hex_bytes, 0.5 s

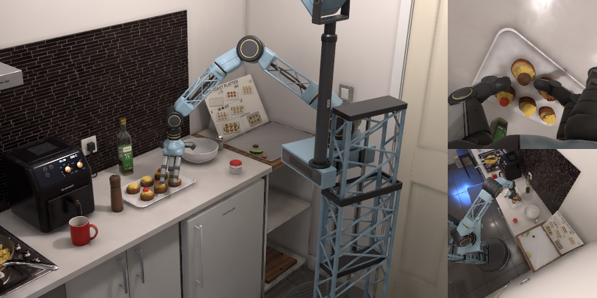R -228 1282 2517, -1 100 0, -16 0 -99, 41, tips 0 -33 158, 30 124 157, 0 32 160, -30 123 158. Camera 1354, 0 42 91, 100 0 0

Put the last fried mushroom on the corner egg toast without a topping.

A79496689810801999B67800800800800800800800800800800800800
